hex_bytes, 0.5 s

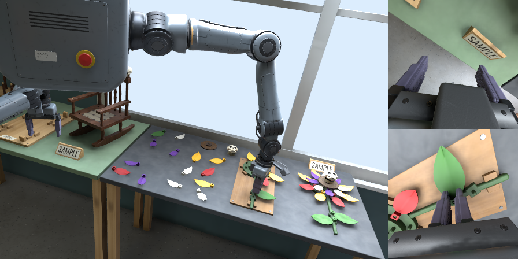R 347 702 931, 0 100 0, -51 0 -86, 13. L -542 616 1046, 0 100 0, 98 0 17, 94. Base. Camera 739, 6 45 89, 99 -13 0

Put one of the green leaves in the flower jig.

7F9801807800800800B3E800800800800800800000800800800
